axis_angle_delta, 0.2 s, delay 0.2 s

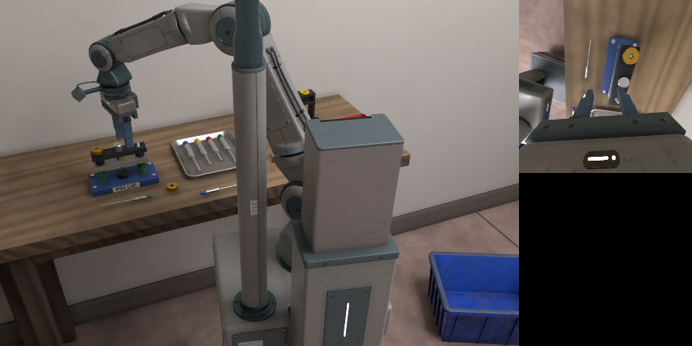R 364 414 152, 0 0 -100, 89 45 0, 44. Base. Camera -821 242 808, 82 -12 -56, -15 -99 -1

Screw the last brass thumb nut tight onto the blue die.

position: -2.3 -8.6 -1.6; rotation: -0.01 0.02 1.00 41.9
